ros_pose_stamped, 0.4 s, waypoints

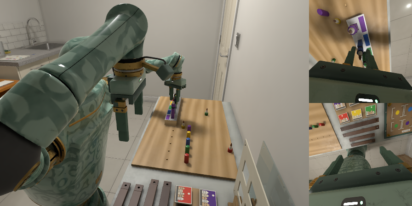R 377 -164 341, 0 0 -100, 0 -100 0, 110. L 423 446 131, 0 -1 -100, -86 51 -1, 30. Base. Camera 512 -562 590, -18 88 -43, 98 19 -1
right_pose: {position: {x: 0.3775, y: -0.1643, z: 0.3413}, orientation: {x: 1.000, y: 0.000, z: -0.001, w: 0.000}}
right_gripper: {position: 0.1100}
left_pose: {position: {x: 0.4231, y: 0.4461, z: 0.1310}, orientation: {x: 0.493, y: -0.870, z: 0.004, w: 0.000}}
left_gripper: {position: 0.0301}
base: {forward: 0.0000, left: 0.0000, turn_left: 0.000}

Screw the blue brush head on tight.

right_pose: {position: {x: 0.3775, y: -0.1644, z: 0.3413}, orientation: {x: 1.000, y: 0.000, z: -0.001, w: 0.000}}
left_pose: {position: {x: 0.4231, y: 0.4462, z: 0.1313}, orientation: {x: 0.537, y: -0.844, z: 0.003, w: 0.000}}
base: {forward: 0.0000, left: 0.0001, turn_left: 0.000}
